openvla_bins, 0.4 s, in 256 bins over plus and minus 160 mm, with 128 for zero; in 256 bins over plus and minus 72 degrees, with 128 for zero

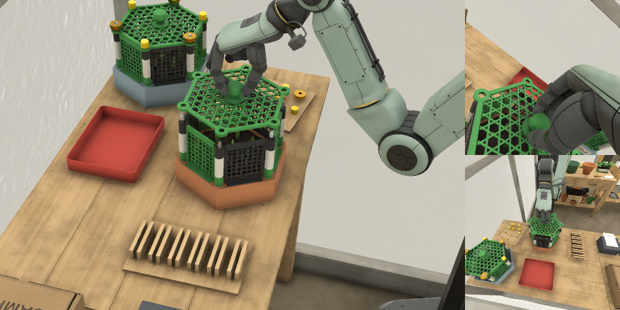R 5 -138 1363, -8 74 67, -97 -21 11, 23, tips 19 33 149, 31 76 150, 8 76 150, -13 51 68. Camera 1038, 3 -75 -67

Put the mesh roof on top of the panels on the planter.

128 136 137 126 130 128 19 128 128 128 128 128 128 128 128 128 128 128 128
